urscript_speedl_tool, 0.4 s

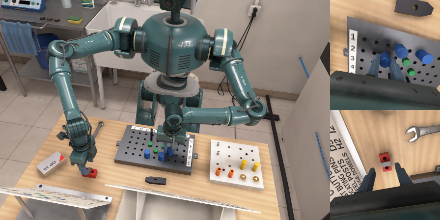R -258 829 557, 0 100 0, 16 0 99, 49. L 60 839 651, 0 100 1, -99 0 14, 24. Base. Camera 874, 3 68 73, 100 -5 0

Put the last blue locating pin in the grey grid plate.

speedl(in_tool([0.000, 0.000, 0.000, 0.00, 0.00, 0.00]), a=5) # right
rq_move(140) # right
speedl(in_tool([0.000, 0.000, 0.011, 0.00, 0.00, 0.00]), a=5) # left
rq_move(255) # left
set_base([0.000, 0.000, 0.000])
